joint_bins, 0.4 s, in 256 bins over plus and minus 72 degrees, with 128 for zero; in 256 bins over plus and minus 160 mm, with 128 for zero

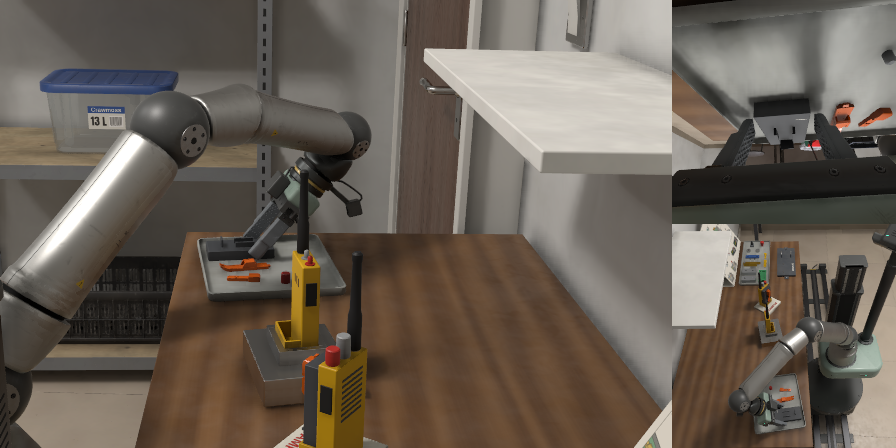R joints 53 39 10 67 19 106 39, 445 -317 23, -8 64 -77, -99 -13 -1, 67. Torso joints 236. Base. Camera -979 -330 527, 95 -8 -31, -7 -100 3

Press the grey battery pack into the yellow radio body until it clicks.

128 128 128 128 127 129 128 61 128 128 128 128
